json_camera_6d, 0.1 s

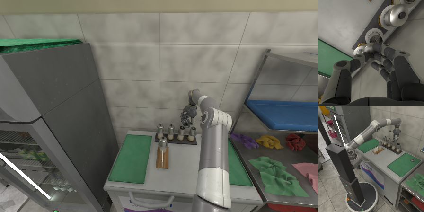R 248 145 1032, -5 80 60, -51 -53 67, 11, tips 0 -16 175, 30 13 177, 0 19 179, -30 13 177. Base. Camera 901, 0 -84 -54
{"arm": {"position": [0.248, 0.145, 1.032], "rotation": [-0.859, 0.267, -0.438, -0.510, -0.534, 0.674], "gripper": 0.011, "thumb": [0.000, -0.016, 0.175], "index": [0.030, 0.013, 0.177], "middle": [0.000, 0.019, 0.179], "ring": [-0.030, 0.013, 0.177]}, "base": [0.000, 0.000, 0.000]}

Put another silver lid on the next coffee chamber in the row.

{"arm": {"position": [0.231, 0.138, 1.045], "rotation": [-0.858, 0.271, -0.436, -0.510, -0.538, 0.671], "gripper": 0.000, "thumb": [0.000, -0.012, 0.174], "index": [0.030, 0.013, 0.177], "middle": [0.000, 0.012, 0.177], "ring": [-0.030, 0.013, 0.177]}, "base": [0.000, 0.000, 0.000]}
